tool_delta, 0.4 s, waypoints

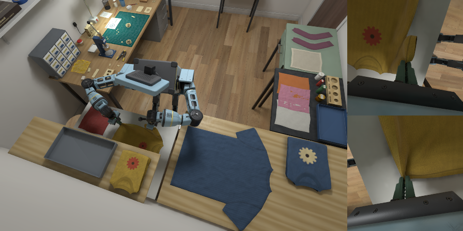R -564 1337 623, 16 99 -5, -30 0 -95, 4. L -260 1255 543, -16 99 5, 31 0 95, 4. Base. Camera 1382, -6 89 45, 100 7 0

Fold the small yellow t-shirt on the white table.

R500500500500501500497 L501497497500500500496
